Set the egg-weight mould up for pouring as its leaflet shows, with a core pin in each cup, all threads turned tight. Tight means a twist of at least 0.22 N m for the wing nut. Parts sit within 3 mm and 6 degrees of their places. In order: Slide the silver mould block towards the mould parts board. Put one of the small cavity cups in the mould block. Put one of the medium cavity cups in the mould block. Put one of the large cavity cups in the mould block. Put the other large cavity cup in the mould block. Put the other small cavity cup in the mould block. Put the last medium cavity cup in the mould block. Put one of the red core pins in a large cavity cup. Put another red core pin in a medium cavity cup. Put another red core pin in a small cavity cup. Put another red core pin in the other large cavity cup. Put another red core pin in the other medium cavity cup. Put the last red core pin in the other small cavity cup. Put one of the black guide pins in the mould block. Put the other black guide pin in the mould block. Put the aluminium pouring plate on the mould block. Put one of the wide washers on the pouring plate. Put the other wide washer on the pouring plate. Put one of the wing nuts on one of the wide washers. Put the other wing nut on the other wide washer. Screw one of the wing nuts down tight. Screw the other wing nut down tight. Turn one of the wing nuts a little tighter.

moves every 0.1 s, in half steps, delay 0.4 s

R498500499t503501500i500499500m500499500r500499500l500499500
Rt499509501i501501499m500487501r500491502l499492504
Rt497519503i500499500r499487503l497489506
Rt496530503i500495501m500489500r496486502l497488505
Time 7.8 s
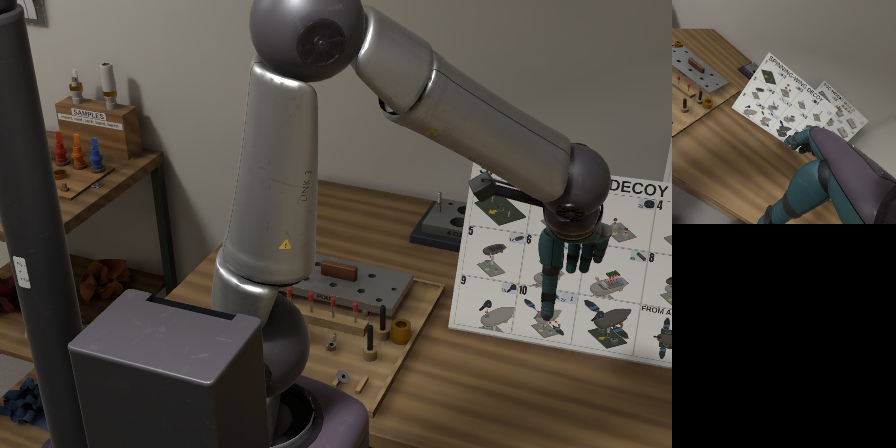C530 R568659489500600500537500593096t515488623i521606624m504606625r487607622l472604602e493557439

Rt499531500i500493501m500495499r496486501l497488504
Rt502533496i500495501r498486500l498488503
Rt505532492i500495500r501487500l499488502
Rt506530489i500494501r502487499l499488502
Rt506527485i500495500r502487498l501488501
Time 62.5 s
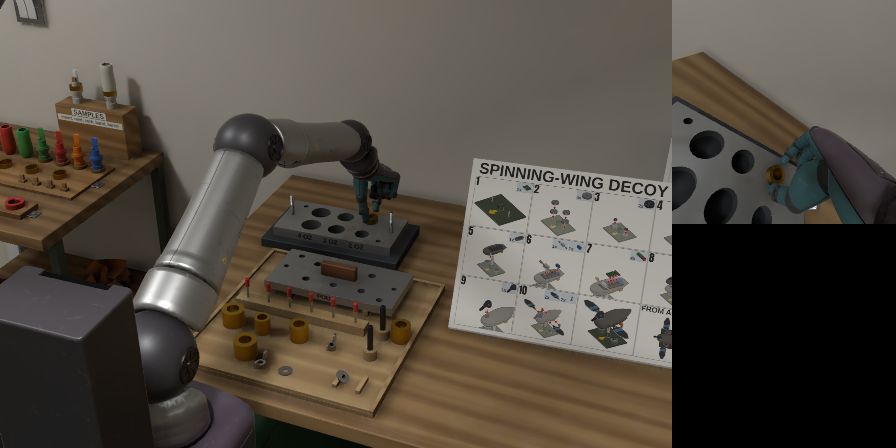C530 R516718650502600500547499588021t515522625i515572626m506544563r490542556l478541552e466636549

R517492332499494502500r500500502l501500502
R516494331
R517494329499494502500t500501500r500500502l500500501
R515494328
R517496329499496502500
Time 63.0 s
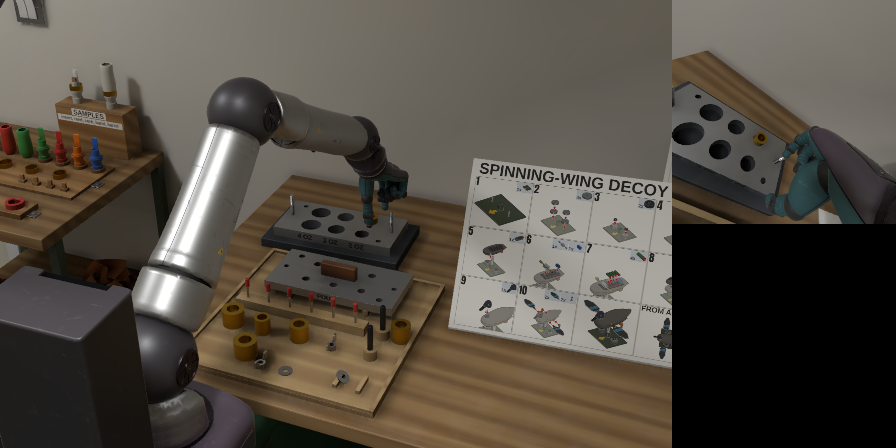C530 R518709627502600501546499589036t515512625i515581626m506544573r490541564l478540558e468616533

R516498331499494502500l501499501
R517502332
R515518338499494502500
R515536351499494502500
R511556387
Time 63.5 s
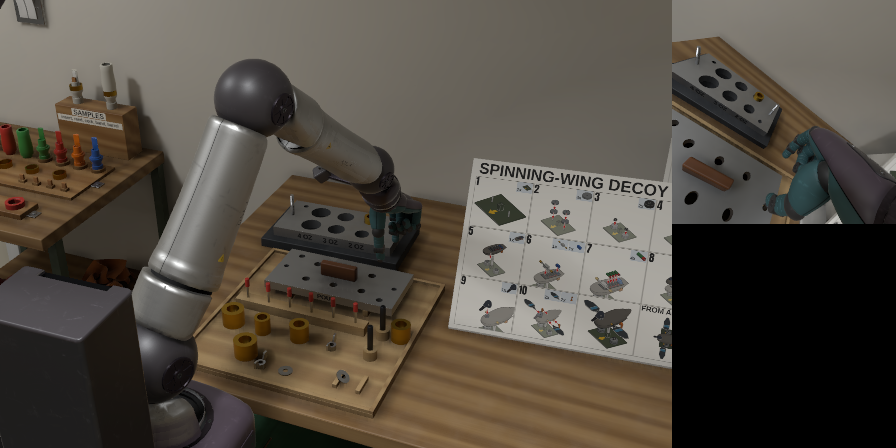C530 R522708594501600500543499590035t515512625i515582626m506543574r490541566l478540559e474602509

R507562425
R502548463
R500528484
hold
R500502497
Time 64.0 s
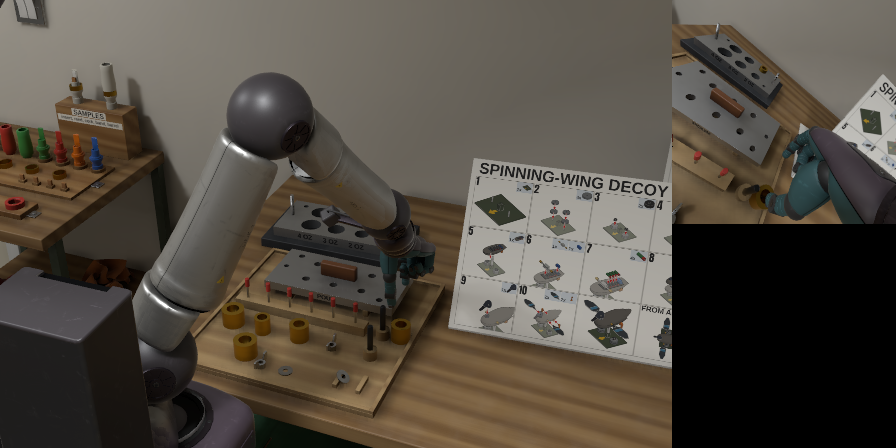C530 R525713564500600500539500592035t515512625i515582626m506543574r490540567l479539560e481599486

hold
hold
hold
hold
R500500500
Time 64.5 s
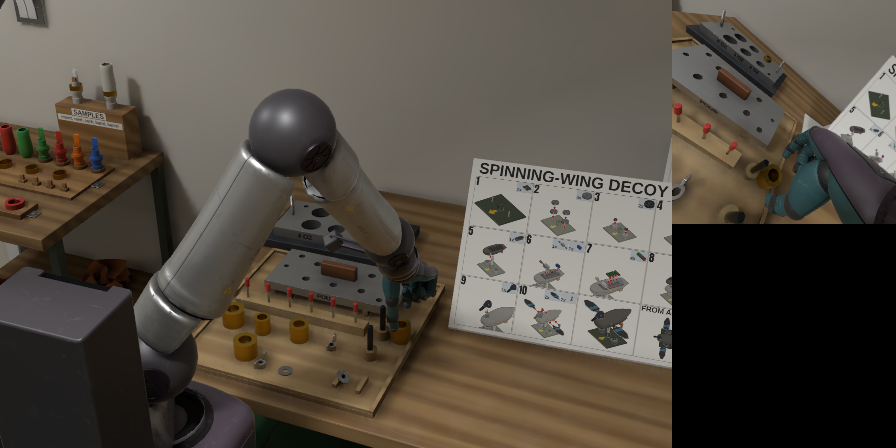C530 R525719560500600500539500592035t515512625i515582626m506543574r490540567l479539560e487602482

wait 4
R498512499t500505500i500495500
R500524500502498501500
R500534500i500495500
R500532500t500504500i500494500
R500522500501500498500t500504500i500494500
R498512499t500504500i500494500
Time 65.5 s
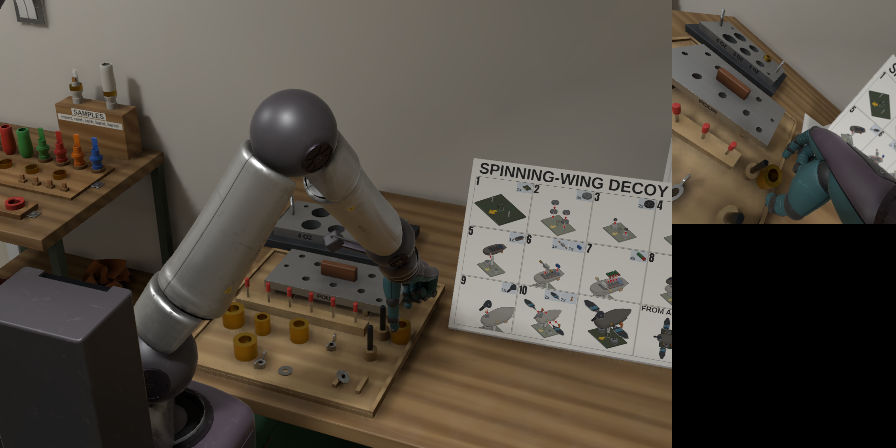C530 R525719560500600500539500592034t515513625i515580626m506543574r490540567l479539560e487602483

Rt500505500i500493500
Rt500505500i500493500
Rt500505500i500498500
Rt500504499i501494499
Rt501512497i502486496m500500498r500500497l500500498
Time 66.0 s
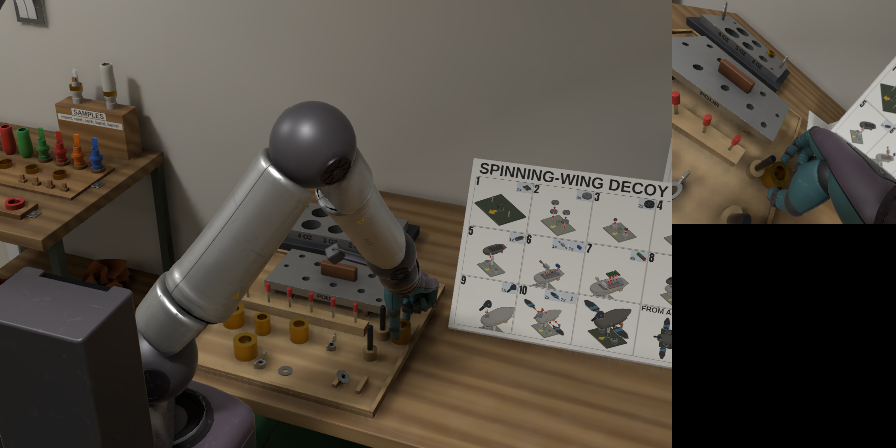C530 R526725560500600500538500592022t515520625i515571626m506543574r490540567l479539560e492606483

R497494500t501520494i503479493m500500497l501500497
R497472503t501522493i503478492m500500497r500500497
R495444512t501523493i503478492m500500497r500500497l501501497
R490416541m500500497r500500497
R480400574m500500497r500500497l500500498
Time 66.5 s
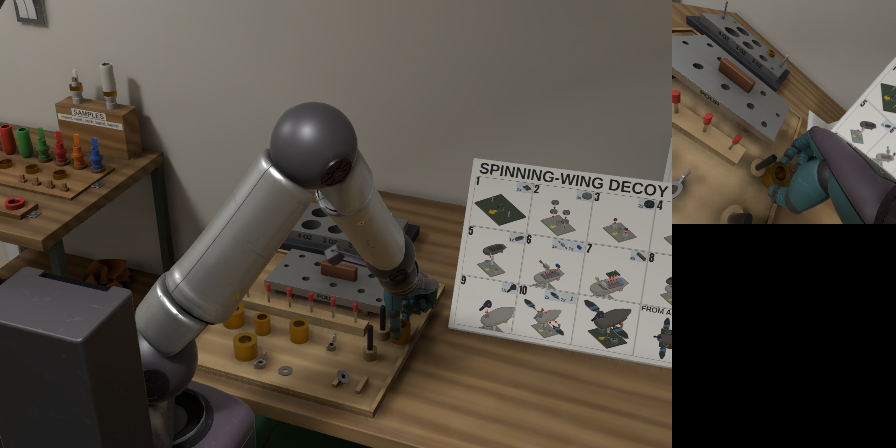C530 R526725560500600500538500592017t515523625i515567626m506543574r490540566l479539560e492606483

R471410613500498500500m500500497r500500497l500500498
R465430642
R461458660500496500500m500500497r500501497l500501498
R459480669
R457496670500496500500
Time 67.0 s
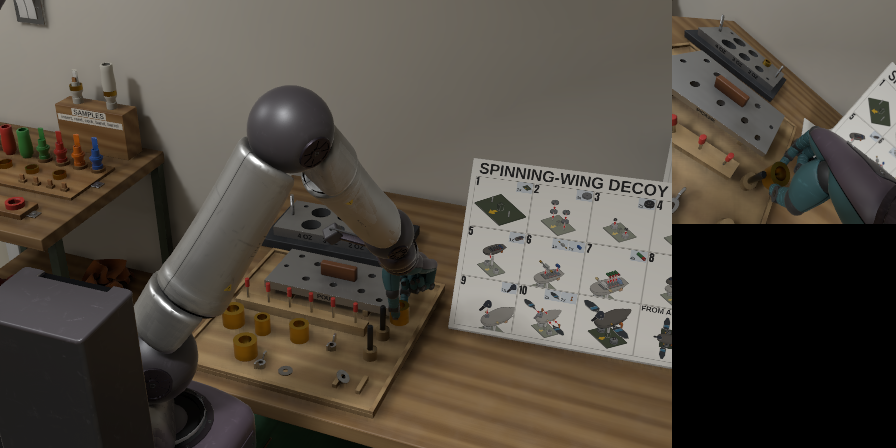C530 R524715565500600500538500592016t515524624i515566625m507544569r490540561l479540555e484601486

R455506670m500501498r500501498l500501498
R455510670
R455512670501498498500
R457514670501496498500m500501499r500502499l500501500
R459514669
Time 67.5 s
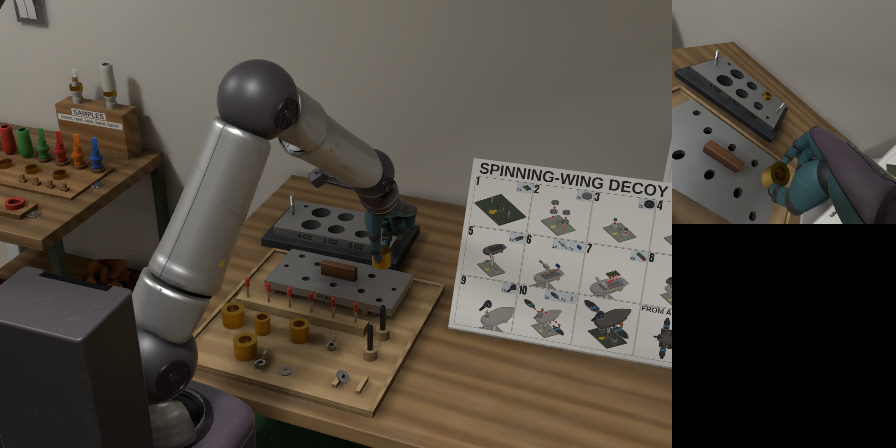C530 R518707595500600500536500593016t515524624i515566625m507544565r490541558l478540552e475602508

R460514667
R461514660501498498500
R464518634
R474524600503498500500
R484518560
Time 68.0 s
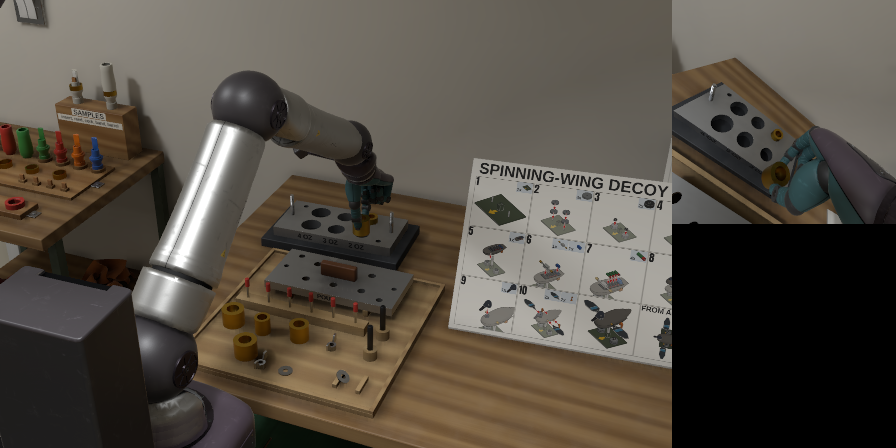C530 R510710629500600500535501594016t515524624i515566625m507545563r490543556l478542551e469615532

hold
R498500509
hold
hold
hold
